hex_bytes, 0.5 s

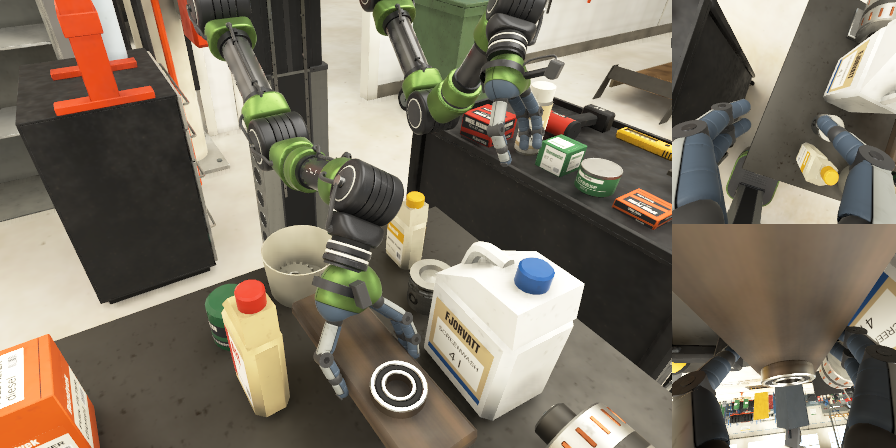R 47 521 364, 31 86 -41, 84 -5 53, 93, tips 0 -53 145, 12 57 147, -12 57 146. L 303 358 676, 27 90 -34, -70 -6 -71, 74, tips 0 46 145, 12 -44 147, -12 -45 146. Camera 1601, -1 61 80, 100 1 0

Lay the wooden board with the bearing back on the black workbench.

7B67DC9038477F58795F98008008008008008008008008008008018008008008006A0800800800800800800800800800
